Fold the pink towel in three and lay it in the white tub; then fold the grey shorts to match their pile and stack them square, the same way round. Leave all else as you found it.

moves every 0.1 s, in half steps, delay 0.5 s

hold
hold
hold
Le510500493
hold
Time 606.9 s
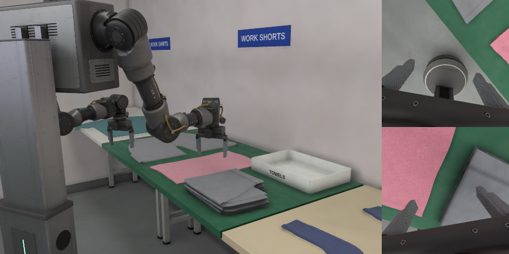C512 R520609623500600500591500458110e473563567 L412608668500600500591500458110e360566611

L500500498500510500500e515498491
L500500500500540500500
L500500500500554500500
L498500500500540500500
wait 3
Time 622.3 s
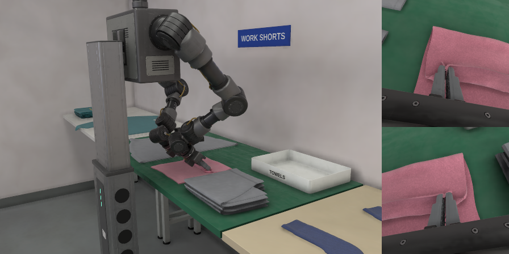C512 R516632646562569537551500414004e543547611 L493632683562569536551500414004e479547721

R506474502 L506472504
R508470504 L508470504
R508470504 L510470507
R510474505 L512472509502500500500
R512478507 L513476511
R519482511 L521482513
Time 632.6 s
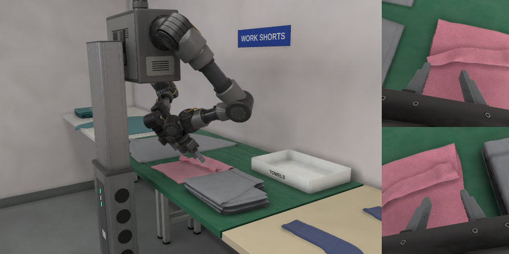C512 R509618641550582529551500414059e548551590 L485618679550581530551500414057e462550736

R546512529491500516500 L545512524487500517504
R544516528489500517500 L543516526487502519500
R543522524489500519504 L541522524489500519500
R533526516489500517500 L529528522489500519500
R523526511491500516500 L521530513491500518500
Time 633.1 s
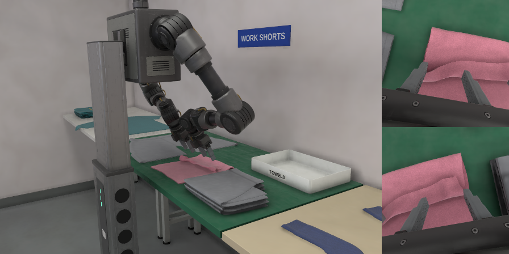C512 R520619649537590522551500414066e532562566 L497619684538590523551501414064e436560736

R512532509491500512500 L512534507493500514500
R506536506493500510500 L508534502495500510504
R504536504496500508500 L504534502496500508500
R500530502498500506500e483502513 L500530500496500506500e503502480
R492520496498500504500 L492520494
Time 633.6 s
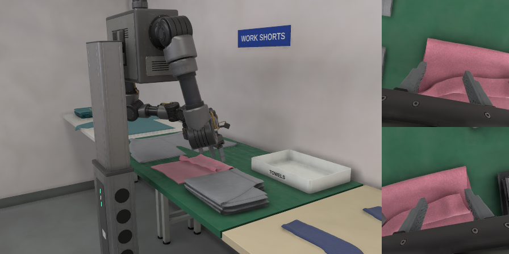C512 R530624654523596513551500414070e504572571 L506624690522597513550500414068e421572706

R483510489 L483510489500500500504
R475502485 L475502485
R471500482 L471500484
R469500482 L469500480
R465502480 L465502480
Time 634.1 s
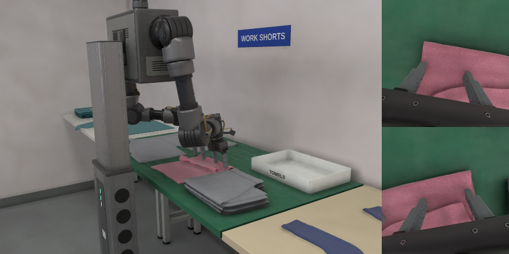C512 R532632655515598509551500414070e500573576 L507632691515599509550500414068e423573700

R463500478 L463500476500498500503
R461500476 L461500478500500502497
R461500476 L461500476
R459500476 L459500476
R459500476 L459500476
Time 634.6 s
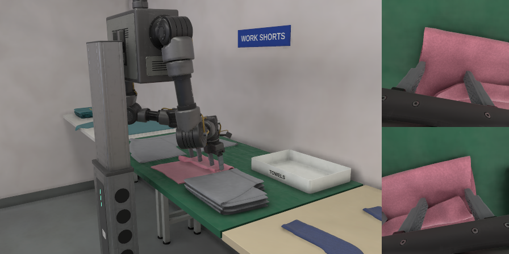C512 R525633651515599509551500414070e499573570 L501633687515598509550500413072e418573703

R459500476 L459500478
R461500478 L461500478
R463500478 L463500478
R467500480 L467500480
R469502480 L469500482
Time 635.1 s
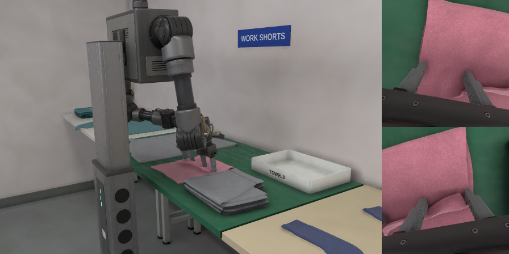C512 R516633646515598509551500414070e499572563 L492633681514599509550501414069e412572707

R473502484 L473500484
R477498487500500500497 L477498487500500498497
R477484487502500496503 L479484487502500496503
R475470485504500494496 L479472489502500494496
R473462480504500492500 L479462489504500492500
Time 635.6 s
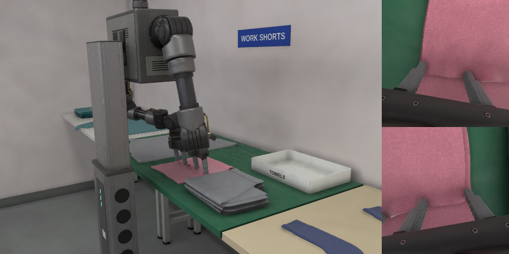C512 R507633640515598509551500414070e503571558 L483633676514599509550501414069e410570713

R473464480504500492500 L478464491504500492500
R483478485 L484476495
R492490494
L496498498500500500500
L498500498
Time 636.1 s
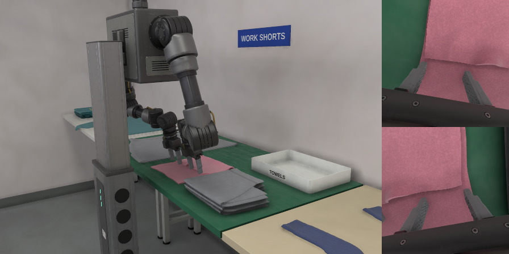C512 R501629637518598511551500414066e514568556 L477629673517598510550500414069e415567724

R498500500
hold
hold
hold
hold
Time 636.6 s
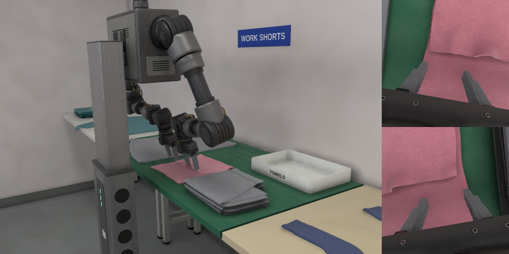C512 R498625634521597512551500414066e521566558 L474625672520597512550500414065e419565729

R508498506 L510500503500500502500
R519500515498500502504 L524498507498500504505
R529500522498500506500 L535498514496500504500
R535500522496500506500 L539498516496500504503
R539498524496500506500 L545498519498500506500
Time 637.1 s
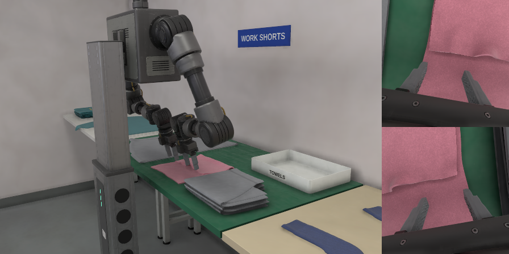C512 R498625634521597512551500414066e521566558 L474625672520597512550500414065e419565729

R543498528496500506500 L549500521498500508500
R546500531496502508500 L553500525496498508500
R546500529496502508500 L551500525496498508500
R545500526496500508500 L549500525496500508500
R543502526496500508500 L547502525496500508500
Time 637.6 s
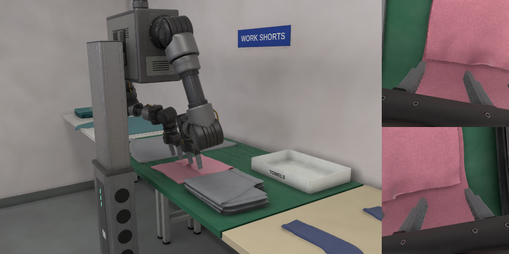C512 R503625638517598510551500414070e507570557 L481625674517598510550500414070e411569716

R543510526496500508500 L543510524496500508504
R539520522496500506500 L541518524496500508500
R533528520496500506500 L535526520498500506500
R529532518496500506500 L531530518498500504500
R523530515 L523530513498500504500
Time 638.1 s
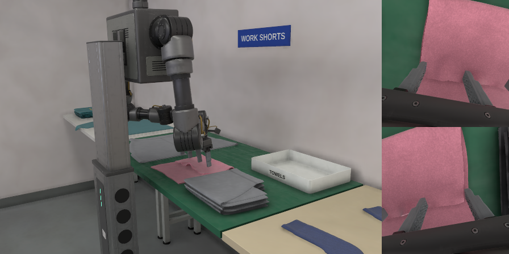C512 R514625645510599506551500414070e493573566 L493625680510599506551500414068e413573697

R519524511498500502500 L519528513498500504500
R516516509496500504500 L517518511498500506500
R516508509496500508500 L515508511496500506503
R517502511 L518502509496500506497
R519500511 L519502511
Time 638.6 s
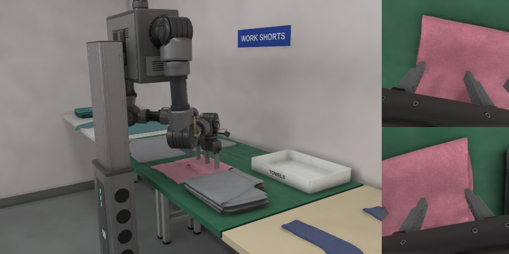C512 R522631650504600503551500414070e490574577 L501631685504600503551500414072e422574690

R523500513 L523500513
R525500515 L525500515
R525500515 L525500515
R525500515 L525500515
R523500513 L525500515
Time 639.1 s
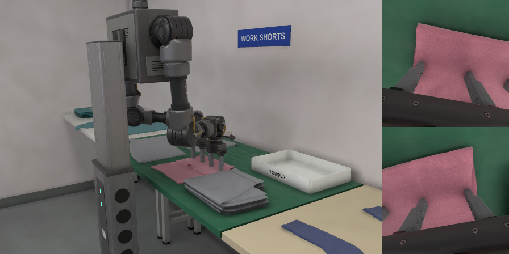C512 R527634652500600500551500414070e491574584 L506634688500600500551500414075e429574687

R523500513 L523500513
R519500511 L519500511
R518500509 L516500509
L510502507
R504500502
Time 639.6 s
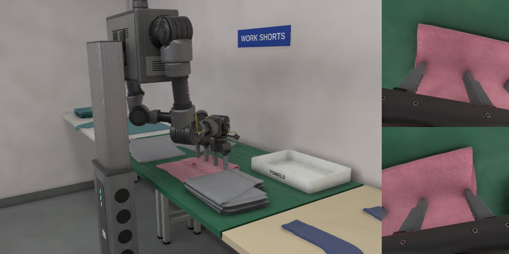C512 R532634656500600500551500414070e494573589 L511634691500600500551500414070e435573688

hold
hold
R494490498502500498503 L500496500502500500504
R488478495502500496507 L500492500
R480470491504500492500 L500490500
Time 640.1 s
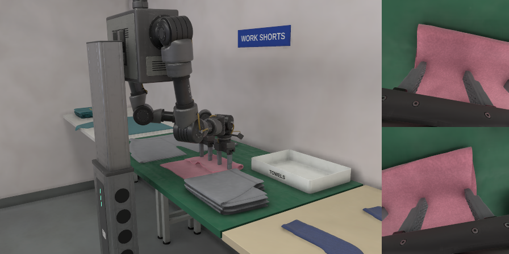C512 R536634658500600500551500414070e496572591 L515634693500600500551500414070e438573689

R477470489505500490504 L500488500
R471478488505500490500 L502488500
R467488488505500490504 L502486500500500498500
R459496488507500490500 L504486500
R451498487507500490504 L504488500500500500505
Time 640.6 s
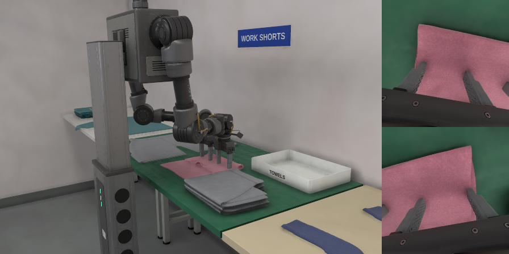C512 R535631657502600501551500414077e495573588 L516633693500600500551501414074e438573689

R441500487507500488500 L506490498
R437498486507500488505 L508490494500500500514
R433500488509500488500 L517492481
R432498490509500488504 L528494467500500500509
R432500492509500488500 L534496458
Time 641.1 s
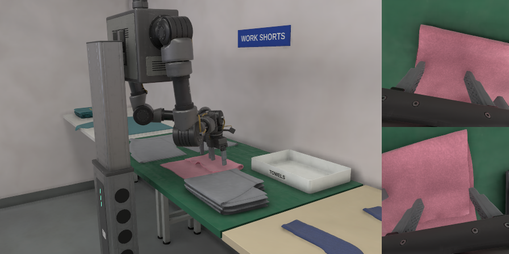C512 R527628655511599506551500414089e496574576 L516630693500600500551500414074e438573689

R434500494507500488504 L536498456500500500507
R438500497507500490500 L534502456
R442502499504500492503 L532504458500500500506
R446510501504500492500 L526506465
R450516503504500494503 L517508475
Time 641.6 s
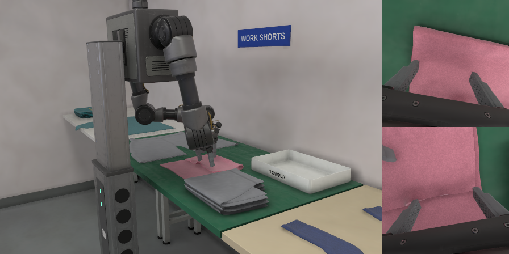C512 R513627652520597511550500414098e508571568 L519628690500600501551500414097e441572689

R458522504504498494500 L511510485
R464520506502498496500 L506510492
R478514505 L502508496
R490506501
Le503498510
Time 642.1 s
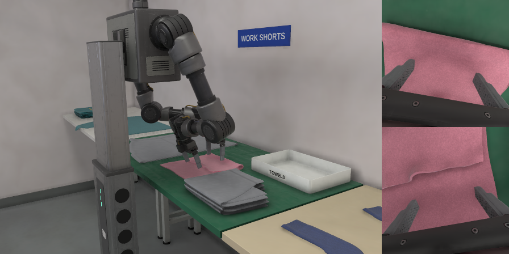C512 R498628651529594516550500413105e524566578 L527629680500600501551501414110e450570686

hold
Le509496515
hold
R496502502 L500500502e513496511
R486508503502500498500 L498506500e510498509
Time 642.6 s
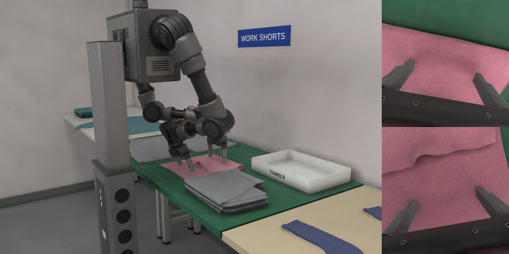C512 R491632652532593518551500414108e525566586 L529631678500600501551501414110e452569686

R482512503 L500508500
R490512501 L500510500
R496510500 L500508500
R498510500 L500508500
L502506498
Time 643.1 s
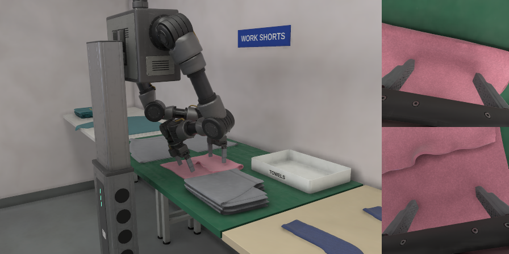C512 R490632652531593518551500414108e524566587 L529631678500600501551501414110e454568689

R500504500 L500506500
L502506502
L504504504
L510502507
L516500509
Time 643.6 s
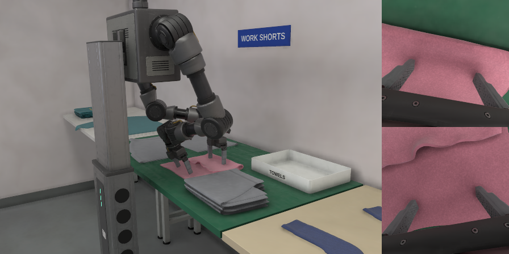C512 R488635652532593519551500414108e523566588 L529633678500600501551501414110e455568690

L519500511
R500504500500500500500 L519500511
L517500511
L517500511
L517500511
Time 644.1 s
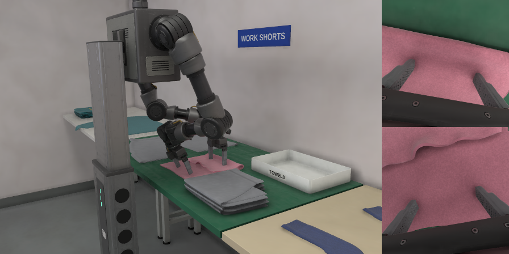C512 R488635652532593519551500414108e523566588 L530634679500600501551501414110e456567690

L516500509
L510502507
L506500504
hold
hold
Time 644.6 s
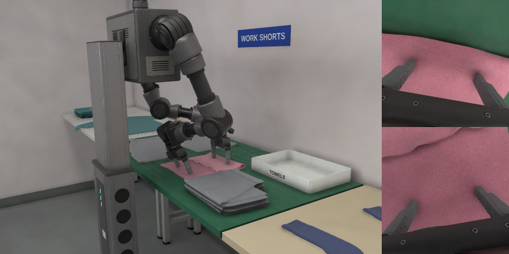C512 R488635652533593519551500414108e523566588 L534634681500600501551500414110e461565692

hold
R500494496496494502497 L495490510500500500495
R498484494494490502492 L489478519500500500490
R499478490492486504500 L482472529
R501476490492484504497 L478474529498500500496
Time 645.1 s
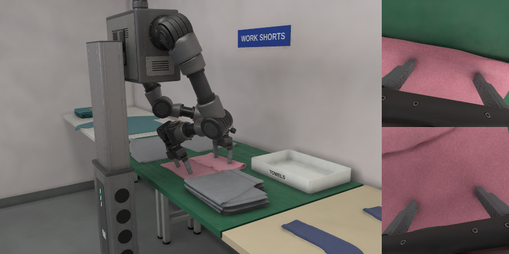C512 R488635652533593519551500414108e523566588 L536634682500600501551500414110e462565692

R503480486492480502500 L474480533500506500500
R503486486492480502495 L470482534500514500494
R505490484492478502500 L464486540500520500500
R505492484492478502495 L458488544500522500494
R505492480492476502500 L450488543500524500500
R507492478492476502495 L446490541500524500494
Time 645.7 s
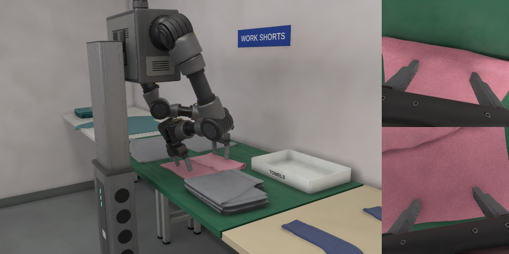C512 R488631650529594517558497418097e523567584 L533630687500600500551500414096e458567691

R509492476492476504500 L446490535500524500500
R509494476492474502494 L448492529502526502495
R509494474492474502500 L453494515502528502500
R509494476492474502500 L460498506502528502500
R507496482494484502500 L476498501500518500500
